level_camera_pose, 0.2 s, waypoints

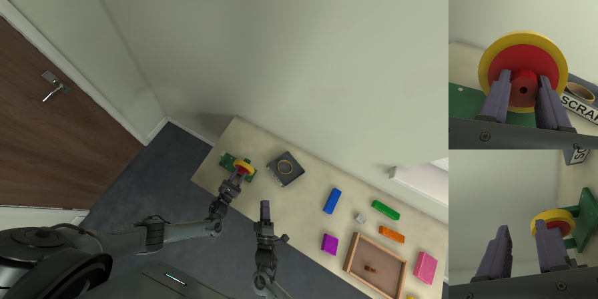R 177 777 59, 7 0 100, 0 100 0, 31. L 82 838 212, 53 0 85, 84 -13 -52, 32. Base. Camera 932, 0 93 37, 100 0 0
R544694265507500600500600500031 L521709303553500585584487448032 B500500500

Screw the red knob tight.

L521709303554500584577542452041
